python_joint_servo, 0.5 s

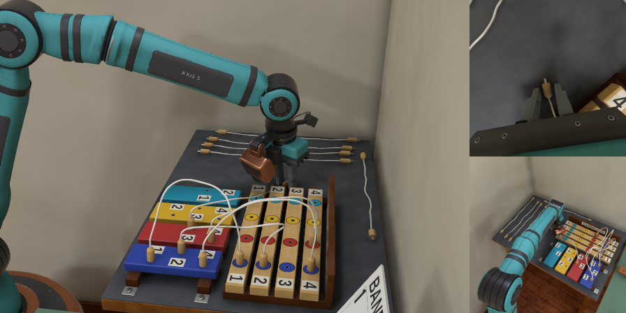R joints 28 15 95 8 63 132, 741 -335 17, 17 5 -98, 28 -96 0, 27. Base. Camera 45 -1278 642, 46 78 -43, 86 -51 0
arm.servo_j([0.494, 0.258, 1.656, 0.140, 1.105, 2.304])
arm.gripper.move(0.027)
base.move(0.000, 0.000, 0.000)

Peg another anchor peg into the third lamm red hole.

arm.servo_j([0.494, 0.259, 1.653, 0.140, 1.108, 2.305])
arm.gripper.move(0.000)
